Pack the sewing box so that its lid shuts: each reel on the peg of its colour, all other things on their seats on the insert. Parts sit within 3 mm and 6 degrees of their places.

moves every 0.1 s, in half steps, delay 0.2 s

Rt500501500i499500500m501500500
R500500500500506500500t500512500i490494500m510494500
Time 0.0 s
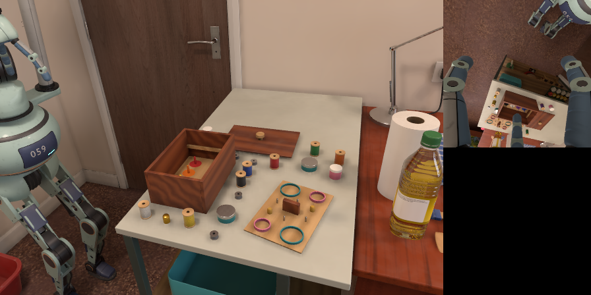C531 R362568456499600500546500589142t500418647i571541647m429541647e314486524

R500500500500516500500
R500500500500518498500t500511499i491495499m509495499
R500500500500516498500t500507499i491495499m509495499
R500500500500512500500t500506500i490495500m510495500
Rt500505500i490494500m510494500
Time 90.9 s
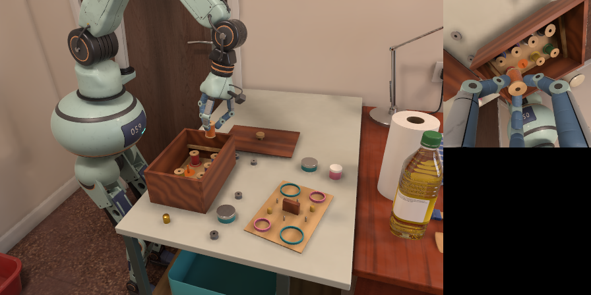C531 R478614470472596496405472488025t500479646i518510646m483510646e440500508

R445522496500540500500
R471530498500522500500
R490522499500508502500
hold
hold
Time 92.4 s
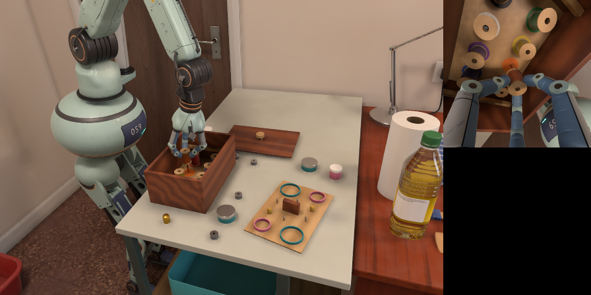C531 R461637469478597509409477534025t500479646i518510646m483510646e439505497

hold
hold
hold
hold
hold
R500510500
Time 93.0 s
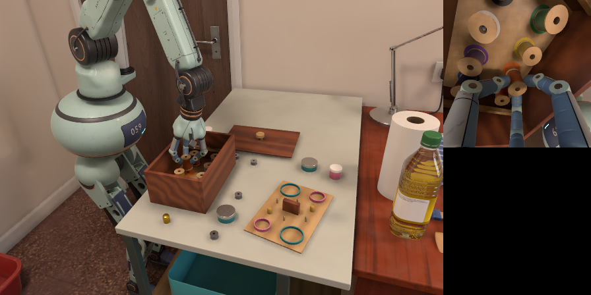C531 R461642469479597508409477534025t500479646i517510646m482509646e441507495

R500520500
R500522500
R500518500t500506498i492496497m508496497
R500510500t500502499i497499499m503498499
Rt500499500i501501500m499501500
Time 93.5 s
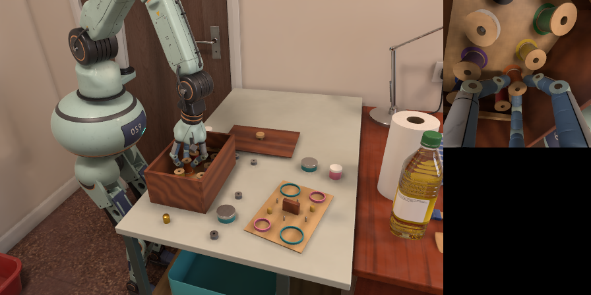C531 R461645469479597509409477534025t500479646i517510646m482509646e442510494

Rt500498500i502501500m499501500
hold
hold
R500496500t500499500i501501500m499501500
R504468497
R511436490498498498500
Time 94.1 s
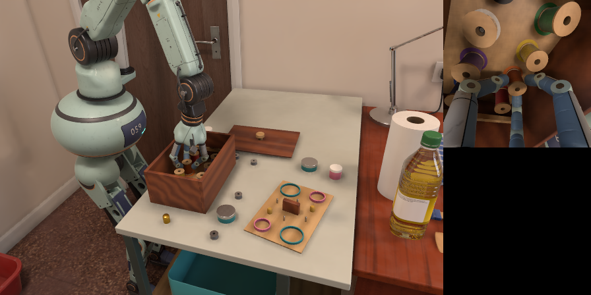C531 R461646469479597508409477534029t500477646i519511646m481511646e443510494

R527420476497496494500i502501500m498501500
R545420463499492492500t500499500m498501500
R561436449499488490500m498501500
R572452439498488488500m499501500
R580468434496486486500t500499500i501501500
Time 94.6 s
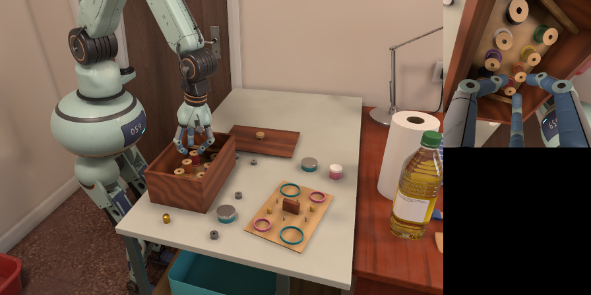C531 R468628463483598506406482530033t500475646i521512646m478512646e437503498

R581480432496486484500
R581500432496486484500
R578520434494486487500
R563546449494488489500
R544566466497492490500
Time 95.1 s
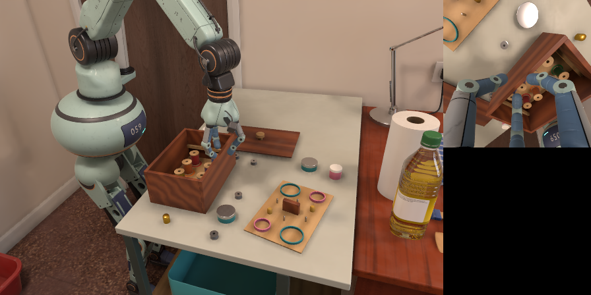C531 R490623446495600502402495518036t500474646i522513646m478513646e441509493

R520580483
R505586495
R500574500
R500550500
R500526502
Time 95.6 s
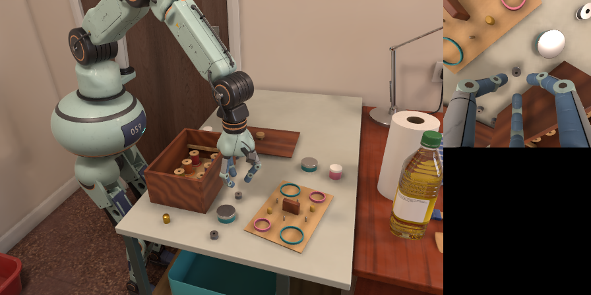C531 R498642439499600500401499513036t500474646i522513646m478513646e449524485

R500510502
hold
hold
R498514500
R498528502t500504500i497498500m504498500
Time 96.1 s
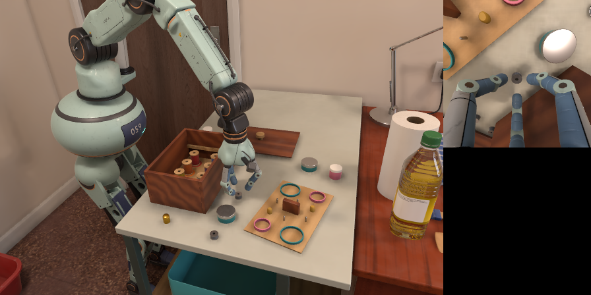C531 R498647439500600500401500513036t500474646i522513646m478513646e451528484

R500532502
R500524502
R500516500t500504500i497498500m504498500
R500506500i497498500m504498500
Rt500504500i497498500m504498500
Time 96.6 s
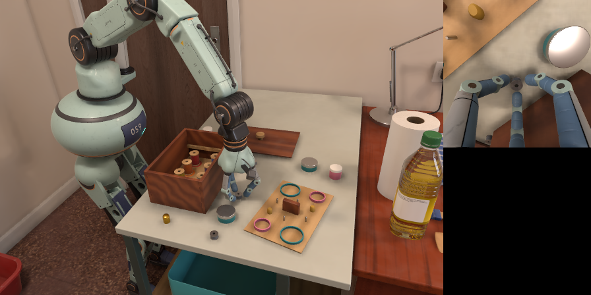C531 R498653439500600500401500513029t500478646i520512646m481511646e452532483

Rt500504500i497498500m504498500
Ri497498500m504498500
Rt500504500i497498500m504497500
R504498497500498500500t500499500i500500501m500499500
R521484491500488500500t500505498i493496497m508495496
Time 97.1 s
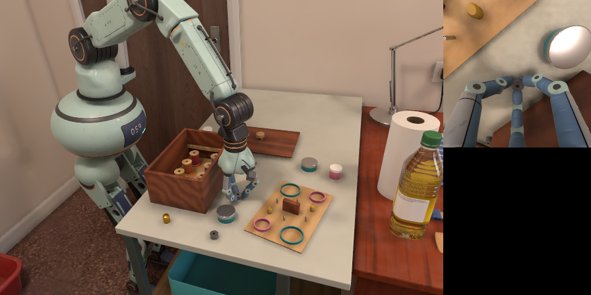C531 R498654439500600500401500513019t500483646i516509646m486508647e452532483

R542472484500478500500t500511494i485491491m515491490
R560470479500470500500t500516492i480489487m520489487
R571472474500464500500
R573476473500464500500i482490489m518490489
R569478474500466498500
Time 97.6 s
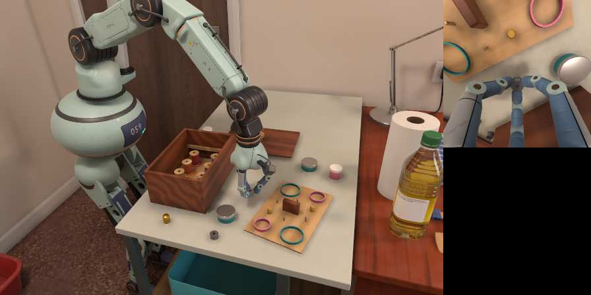C531 R508648436500600500400500495015t500484646i514508646m488507646e454536483

R554484480500472498500
R536488487500480500500
R517494494500490500500
hold
hold
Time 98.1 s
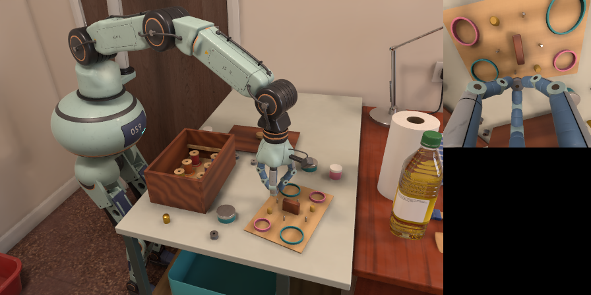C531 R522643430500600500404500471015t500485646i514508645m488507646e459551482

hold
R504520499
R508538501
R506540501502500500500
R502530502
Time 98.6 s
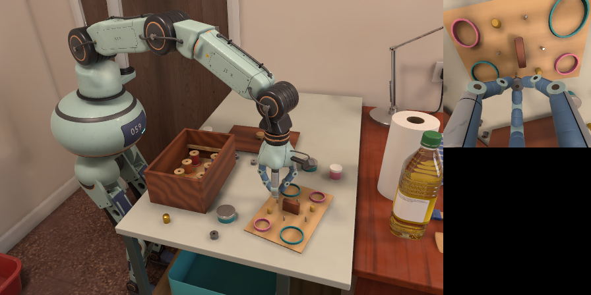C531 R523646430500600500405500470015t500485646i514508645m488507646e460553481

R500518500
hold
hold
Ri483489490
Rt500511495i487491493m514492492
R500502498t500504499i495497498m505497498
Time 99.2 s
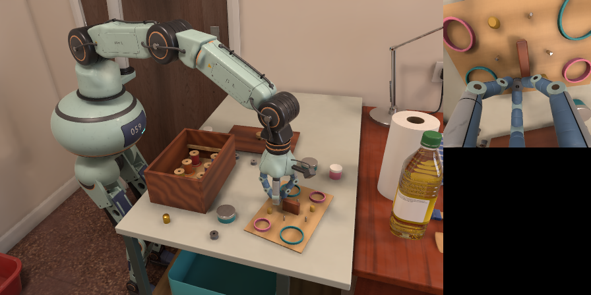C531 R524651430500600501405500470015t500485646i514508645m488507646e460559481

R500500498t500499500i501501500m499500500
R500500498t500498500i502501500m498501500
R500498498t500500499i500500499m500500499
R500488498
R500476500t500499501i497499501m500501501
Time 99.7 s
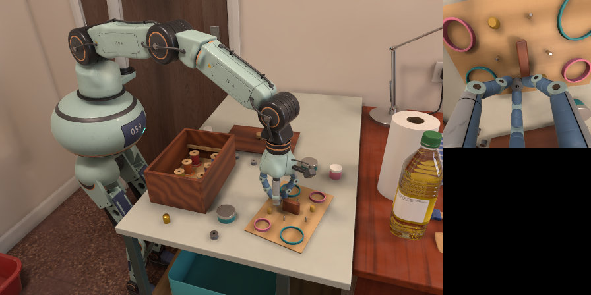C531 R524651430500600501405500470018t500483646i516509646m486508646e460559481

R500478500t500502499i497499499m503499498
R500490500t500507497i491495496m510495495
R500496500t500514493i485491490m518490489
Rt500502501i499499502m500500502
R500502500m496502505
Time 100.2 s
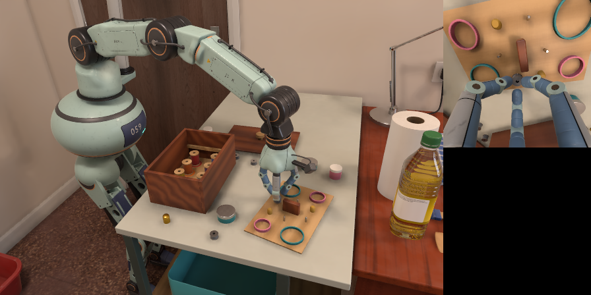C531 R524647430500600501405500470013t500485645i512507645m489507644e460557481

R500508500t500497504i503502505m496503505
R500514500t500499501i499500500m500500501
R500518500t500508496i490494494m510494494
R500518502t500503499i496498498m503498498
R500522502t500505498i491495496m509496496
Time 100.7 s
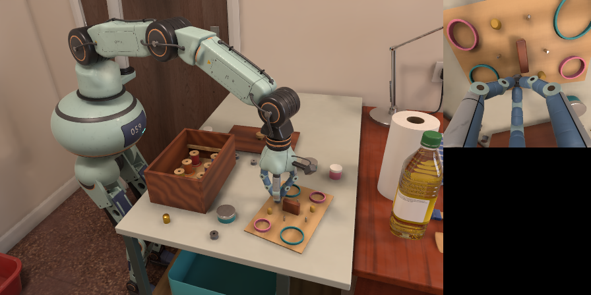C531 R524648430500600501405500470008t500487646i511506647m490506646e460558481

R500518502t500505498i490495495m510496495
Rt500506497i489495494m511495494
Rt500507497i488494494m512495494
Rt500508496i487494493m513494493
R500508502i487493493
R500496502t500506497i490495495m510496495
R500478500t500498500i499501499m500501499
